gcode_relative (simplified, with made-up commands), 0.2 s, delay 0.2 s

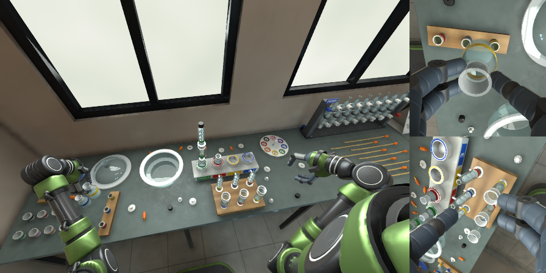R 391 -432 1109, 37 17 -91, -83 -38 -41, 41, tips 0 -29 145, 12 28 147, -12 28 147. L 538 429 1001, -5 1 -100, 100 -9 -5, 22, tips 0 20 144, 12 -20 146, -12 -19 146. Base. Camera 111 -14 1692, 66 -12 -74, -18 -98 0

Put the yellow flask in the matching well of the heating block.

T1 G91 G1 X0.4 Y2.1 Z0.7 A0.0 B0.0 C0.0 S40.8
T2 G91 G1 X0.3 Y1.9 Z-1.0 A0.0 B0.0 C0.0 S7.3
M100 (base) -2.1 -7.1 -1.7
